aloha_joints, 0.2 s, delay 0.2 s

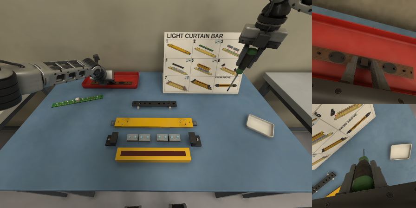R joints 104 50 -98 70 -82 96 -132, 526 -361 227, 0 0 -100, -48 -88 0, 29. L joints 82 26 -111 50 78 -33 -144, 699 244 28, 61 -3 -80, -5 -100 0, 30. Torso joints 460. Base. Head -2 49. Camera 118 -3 470, 66 -3 -75, -4 -100 0
[1.427, 0.455, -1.941, 0.872, 1.362, -0.572, -2.515, 0.27, 1.823, 0.875, -1.709, 1.216, -1.435, 1.681, -2.298, 0.26, 0.460, 0.000, 0.000, 0.000, -0.042, 0.850]

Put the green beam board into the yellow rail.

[1.515, 0.496, -1.959, 0.962, 1.379, -0.637, -2.476, 0.27, 1.823, 0.875, -1.709, 1.217, -1.435, 1.681, -2.298, 0.17, 0.460, 0.000, 0.000, 0.000, -0.042, 0.849]
